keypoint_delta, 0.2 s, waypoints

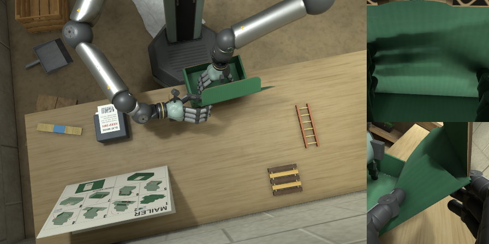R 81 979 260, 97 18 18, 25 -52 -82, 53, tips 0 -38 146, 23 33 147, 0 33 146, -23 33 147. L 144 1127 392, 0 98 -20, 98 4 18, 126, tips 0 73 146, 23 -69 148, 0 -74 147, -23 -74 147. Base. Camera 2009, 0 98 20, 100 0 0

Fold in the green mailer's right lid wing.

R498502499502494497498503502t500504499i500498500m500499500r500498500 L498514503490497496513501503t500492503i500499500m500500500r500500500 B500500500
